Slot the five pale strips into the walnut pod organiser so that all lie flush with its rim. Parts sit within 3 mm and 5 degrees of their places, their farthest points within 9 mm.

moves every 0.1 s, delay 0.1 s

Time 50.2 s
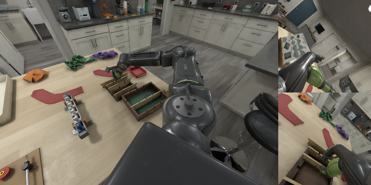C547 R462623397500600500438500578017t515531625i523562625m507563626r490540566l479539559e549559352 L378515265475493597597498525096t515512623i521394624m504394625r487393622l472396602e392584193 E443546

R501501499
hold
hold
R501502498
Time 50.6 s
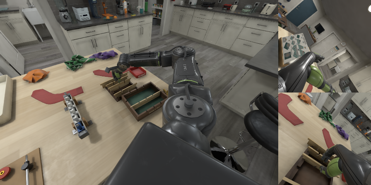C547 R462623397500600500438500578017t515531625i523562625m507563626r490540566l479539559e548559353 L378515265475493597597498525096t515512623i521394624m504394625r487393622l472396602e392584194 E443546

R502505498
R503510498
R502515499
R501517499
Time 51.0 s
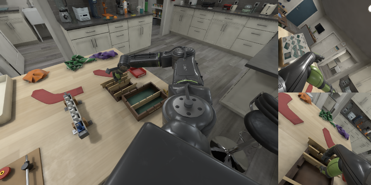C547 R463626397500600500438500578017t515531625i523562625m507563626r490540566l479539559e548559353 L378515265475493597597498525096t515512623i521394624m504394625r487393622l472396602e392584194 E443546

R501517499500500500500t500506500i500495500m499494500
R500512498
R500506498i500495500m500494500
Rt500505500i500498500m500500499
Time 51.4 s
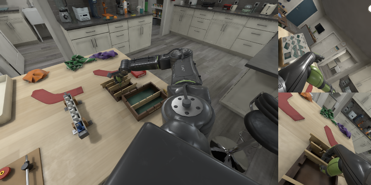C547 R463632397500600500438500578009t515535625i523559626m506559626r490540566l479539559e547561353 L378515265475493597597498525096t515512623i521394624m504394625r487393622l472396602e392584194 E443546

Rt500505500i500500499m500500499
Rt500505500
Rt500501499i500498499m500498499
Rt501505498i500495499m500496499r500500499l500500499
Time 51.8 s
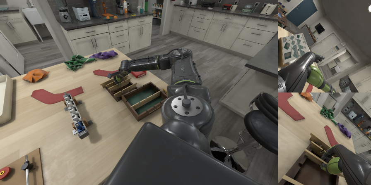C547 R463633397500600500438500578004t515540625i524559625m506559625r490540566l479539559e547561353 L378515265475493597597498525096t515512623i521394624m504394625r487393622l472396602e392584194 E443546

Rt501508497i499492499m500494498r500500497l500500497
Rt501509496i499493498
R500496498r500500497
R500489498r500500497l501501498
R500474498t501509497r500500497l501501498
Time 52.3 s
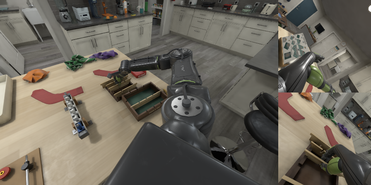C547 R463632397500600500438500578002t515540624i524557625m507558625r490540563l479539557e547561353 L378515265475493597597498525096t515512623i521394624m504394625r487393622l472396602e392584193 E443546

R501462498r500500497l501501498
R503460496500497500500r500500497l500500498
R507467492500493500500
R514480483501485501500r500501497l500500498
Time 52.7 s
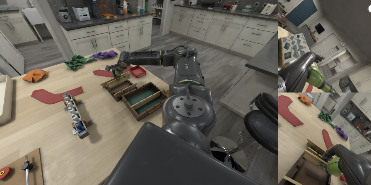C547 R463618396500600500436500577002t515540624i524557625m507557625r490540560l479540554e551558352 L378515265475493597597498525096t515512623i521394624m504394625r487393622l472396602e392584194 E443546

R522492474502476501500
R528499468502471501500
R529500466502469501500r499501499l500501499
R529500465502468501500
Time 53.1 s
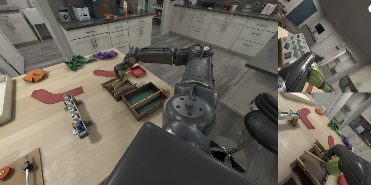C547 R470612388499600502418498558002t515540624i524557625m507557625r491541557l479540552e564555346 L378515265475493597597498525096t515512623i521394624m504394625r487393622l472396602e392584194 E443546

R529501464503468501500
R530502464503468500500r500502499l500501499e527498480
R530502465503468499500e523502482
R529502465503467500500
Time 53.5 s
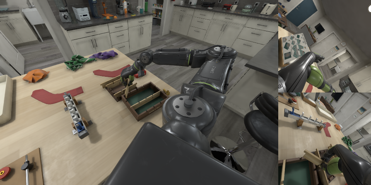C547 R484612371496600506400496507002t515540624i524557625m507557625r490542556l478542551e577553337 L378515265475493597597498525096t515512623i521394624m504394625r487393622l472396602e392584194 E443546

R529504465503468500500
R528505467503470499500
R524504471503474498500
R517504480502482498500
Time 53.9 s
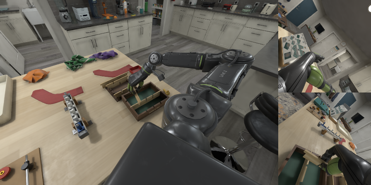C547 R496613357493599509408497460002t515540624i524557625m507557625r490543556l478542551e585553329 L378515265475493597597498525096t515512623i521394624m504394625r487393622l472396602e392584194 E443546

R509503489500490499500
R504502495
hold
hold
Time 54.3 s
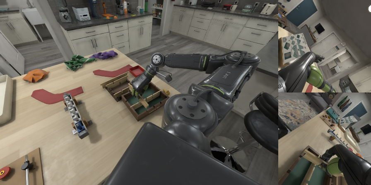C547 R501614352492599510417499444002t515540624i524557625m507558625r490543556l478542551e586553327 L378515266475493597597498525096t515512623i521394624m504394625r487393622l472396602e392584194 E443546

hold
R501508499501501502500
R501515500502502504500
R501514500501502503500
